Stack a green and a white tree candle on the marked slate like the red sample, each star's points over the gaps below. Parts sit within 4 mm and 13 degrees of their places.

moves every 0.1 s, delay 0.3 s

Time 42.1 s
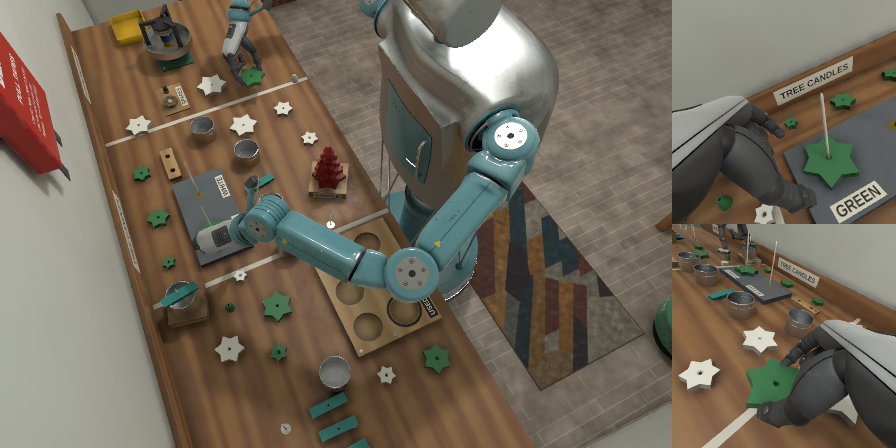C561 R442732495534589471433501425033t515513624i515578626m507544566e499665559 L439728363484591538592500538051t515498624i515408625m506457574e538690326

R495486448500514500500m500501499 L534504455501508500500
R495485448499514500500e475526482 L534504456501508500500e534495486
R495485448499514500500 L534504456501508500500e531494489
R494485448500514501500 L530504461501507500500
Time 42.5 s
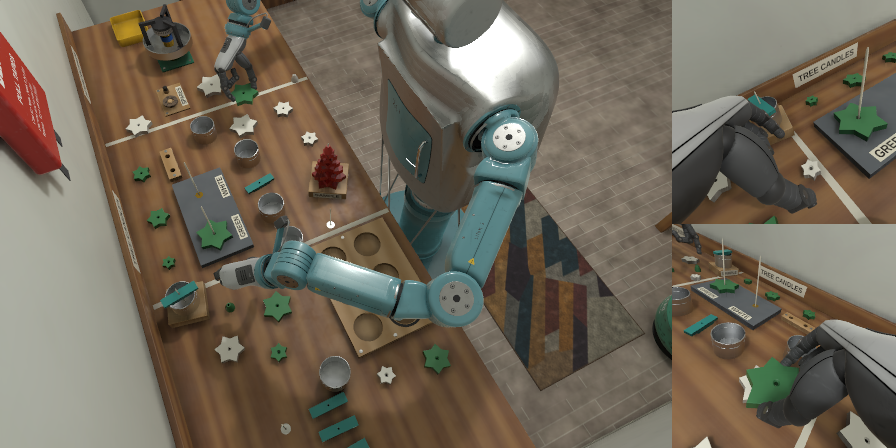C561 R440726473528589465421501439033t515513624i515578625m507544563e494671557 L454730344488590541596500528051t515498624i515408625m506457574e555691315

R494486449500515501500 L523503470501505500500
R494486449500515500500 L514502482501504500500
R495486448500514500500
R495486448500514500500
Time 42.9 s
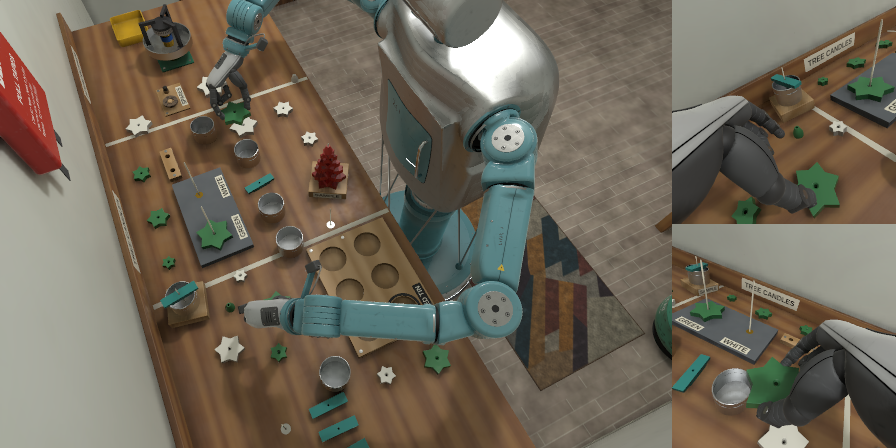C561 R438720450520589460410501455034t515513624i515578625m507545563e481682547 L468731326492589544598500518051t515498624i515408625m506457574e568689311

R495486448499514500500
R495486448499514500500
R496486448500513501500 L500500500
R496485447500513501500e486493435
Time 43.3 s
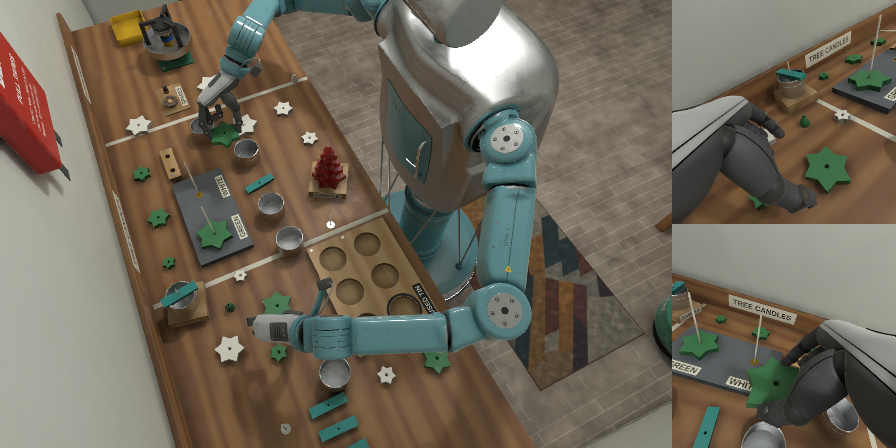C561 R435714428512589457403501475034t515513624i515578625m507545563e467692525 L472732322493589545599501514051t515498624i515408625m506457574e570689310

R496486447500513500500e492488435
R497488454500512500500
R498491466500509501500
R499495480500505501500
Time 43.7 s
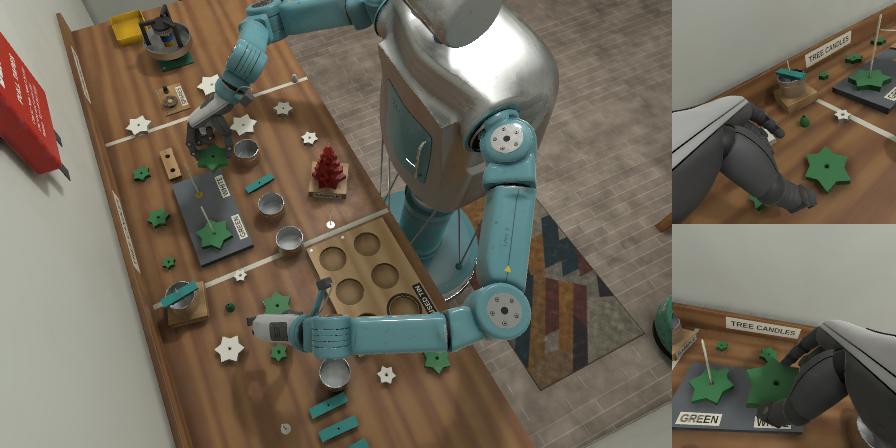C561 R433708406503589455400500494034t515513624i515578625m507545563e459692498 L472732322493589545599500514051t515498624i515408625m506457574e570689310

R499497492
hold
hold
hold
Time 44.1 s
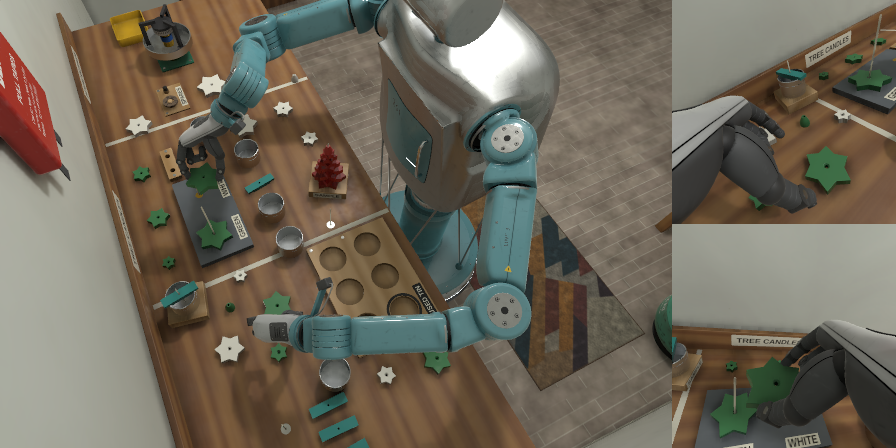C561 R431704391496589455400500508034t515513624i515578625m507545563e459688479 L472732322493589545599500514051t515498624i515408625m506457574e570689310

R499503494 L499505508t500497500i500504500
R499505487 L497510517t500495500i500506500
R499506480 L496514522t500495500
R498505477500501500500 L496515522500500499500t500497500i500504500
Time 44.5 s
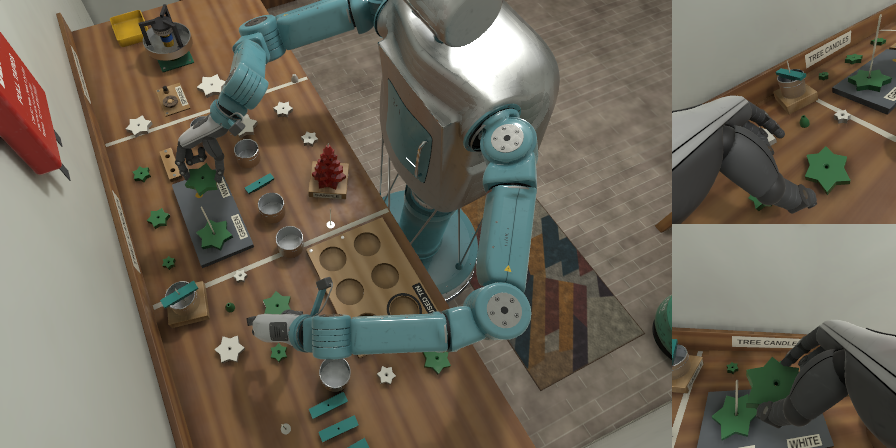C561 R431704391496589455400500508034t515513624i515578625m507545563e459688479 L472732322493589545599500514051t515498624i515408625m506457574e570689310

R498504478 L497516517t500493500i500507500m500500498
R498504482 L498518511t500499500i500502500m500500501
R499504488 L499519505i500499500m500500501
R500504493 L500517502t500502500i500497500m500500501
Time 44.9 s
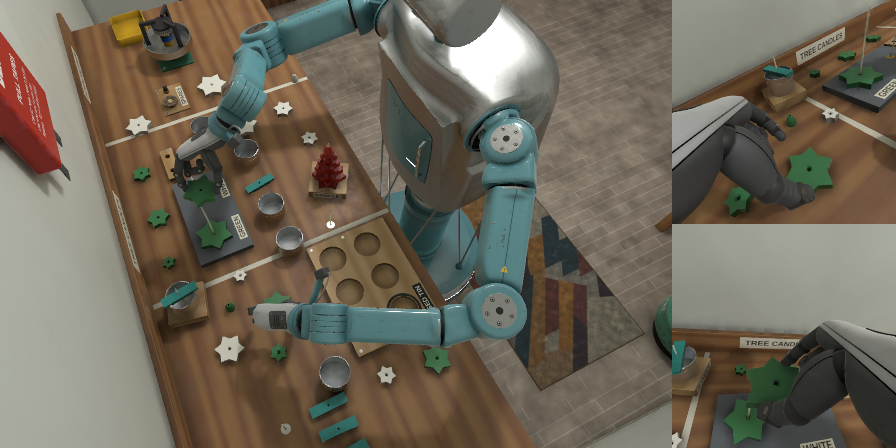C561 R430706383496589455400500508034t515513624i515578625m507545563e460688472 L470737330494589545599500514043t515493624i515414625m506457574e569691311

R500506498 L500513500
R500508500 L500508500
R500510500 L500504500
R500514500e500505503
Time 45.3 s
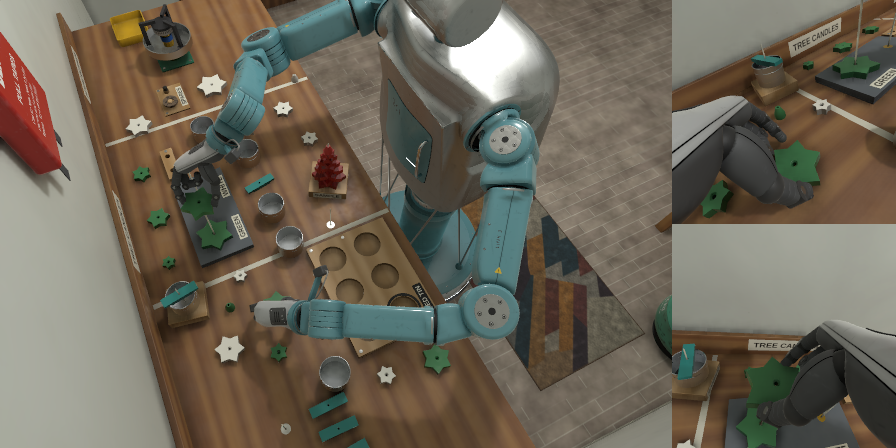C561 R430708378496589455400500509034t515513624i515578625m507545563e462688467 L470744333494589545599499514041t515492624i515416625m506457574e568695312

R500524500e501510504
R500534501e503516505
R500540501e505519505
R500541501e506519504
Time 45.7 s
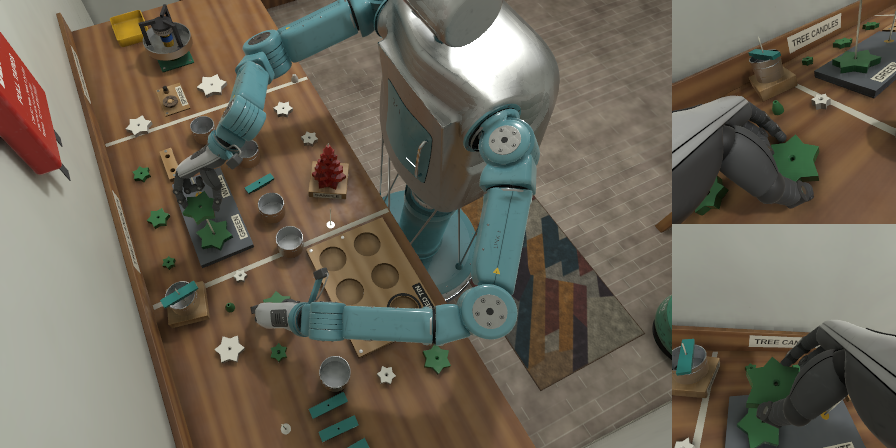C561 R430712377496589455400500509034t515513624i515578625m507545563e462690467 L470747333494589545599499514041t515492624i515415625m506457574e568696313

R500540500t502512499e506518503
R500538500
R500527500
R500514500
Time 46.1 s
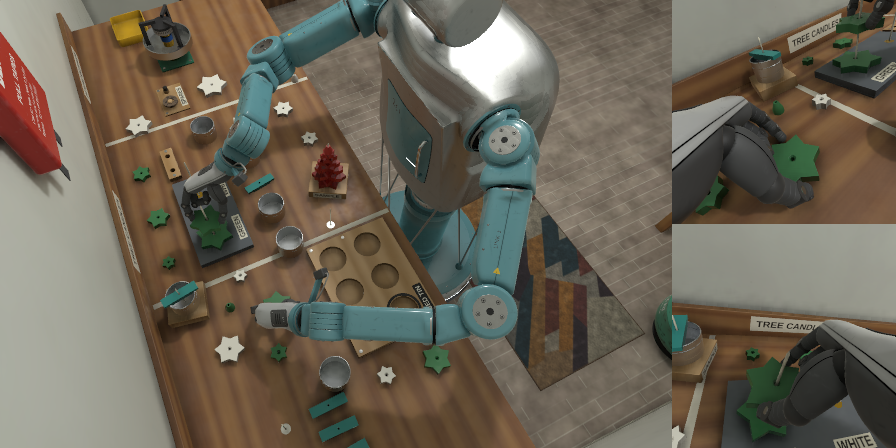C561 R430728378496589455400500509034t515513624i515578625m507545563e464697469 L470747333494589545599500514041t515492624i515415625m506457574e568696313

hold
R500501500
hold
hold
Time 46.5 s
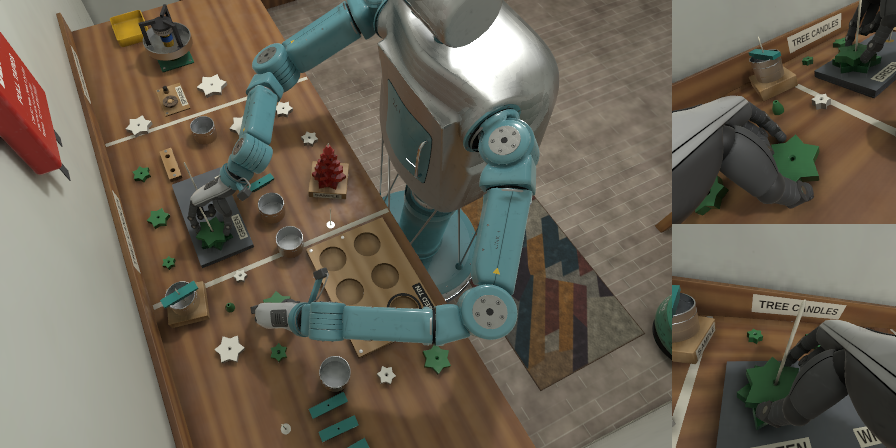C561 R430739378496589455400500509034t516512625i515578625m507545563e466703470 L470747333494589545599499514041t515492624i515415625m506457574e568696313

Rt500509499i500492499 Lt500497500i500503500
Rt500503500i500497500 Lt500495500i500506500
Rt500499500i500501500 Lt500495500
Rt500499500 Lt500496500i500505500
Rt500498500i500502500 Lt500497500i500505500
Rt500498500i500502500 Lt500497500i500505500
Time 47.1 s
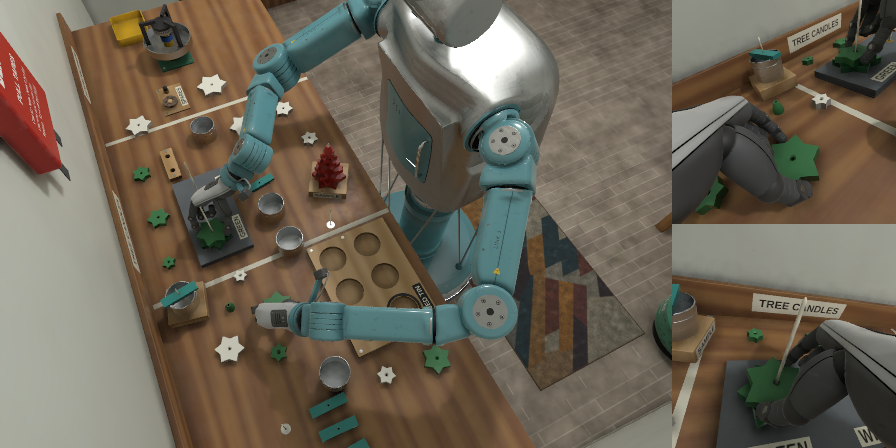C561 R430739378496589455400500509035t516512625i515579625m507545563e466703470 L470747333494589545599499514036t515489624i515419625m506457574e568696313

Rt500494500i500507500m500500502 Lt500501500i500499500
Rt499492500i500510500m500499506 Lt500496500i500503500m500500499
Rt499494500 Lt501492499i501507499m500500497
Rm500500506 Lt501489499i501510499
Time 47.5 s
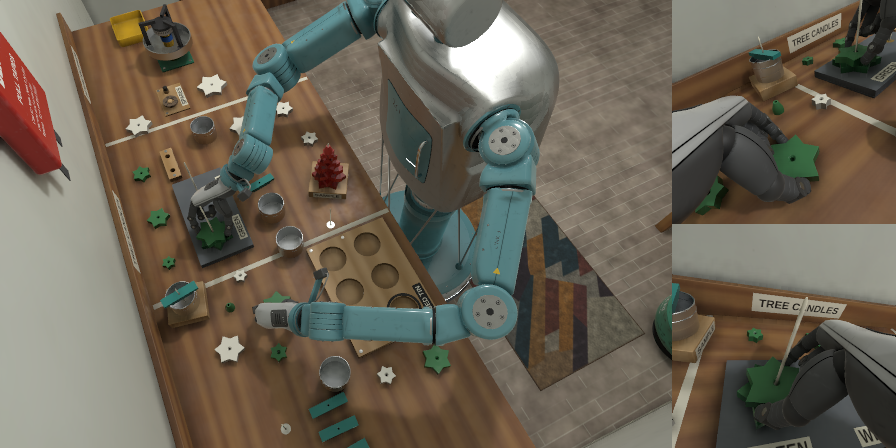C561 R430740378496589455400500509038t516510625i515581625m507545563e466703470 L470747333494589545599499514032t515487624i515423625m506457574e568696313

R500499500m500500506 L500499500m500500497
R500492500 L500490500t501489499i501511499m500500497
R500483502 L499480501m500500497
R501472509m500500501 L493469507500499500500m500500497
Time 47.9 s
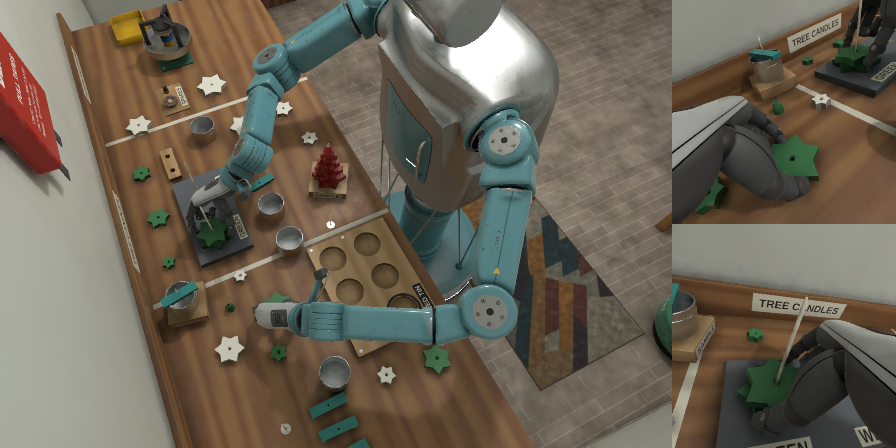C561 R430740378496589455400500509049t515503625i515590625m507544570e466703470 L470747333494589545599499514030t515485624i515424625m506457572e568696313

R503467518500501500500 L485464514500497500500i501511498m500500497e489484498
R507474530500505499500 L477464522500494500500
R512485541500509499500e493498528 L471466527499492500500m500500497
R516495547500512500500e496503532 L468468531500492500500
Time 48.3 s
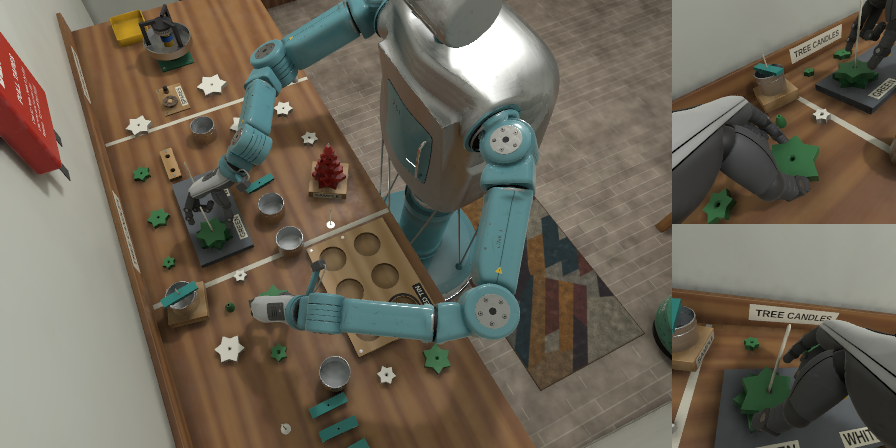C561 R430731380496589455400500509049t515502625i515590625m507544574e465701471 L468737335493589545599500516029t515485624i516424626m506456568e568693312

R516501550501514500500 L468468532500492501500
R515504552501514499500 L468469531500491501500m500499498
R512504552500513499500 L468469531500491500500
R507504551500513500500 L468468531500492500500
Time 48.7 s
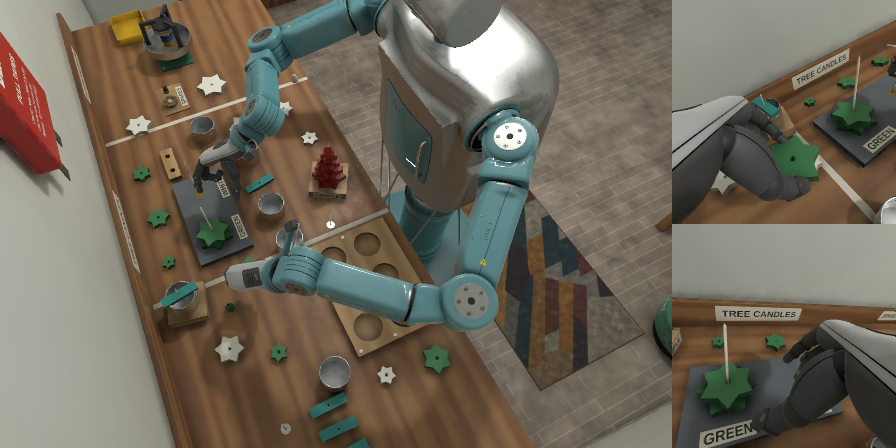C561 R435725397489589456403500523049t515502625i515590625m507544574e462700483 L455723346489589544597500526029t515485624i516425625m506456565e557688314

R502504549501514500500e503502531 L470469530500492501500
R497504550501516500500e504499531 L476476523500493501500
R493504551501517499500e506499533 L483484516500495500500
R491504552500516499500e508498535 L491491508
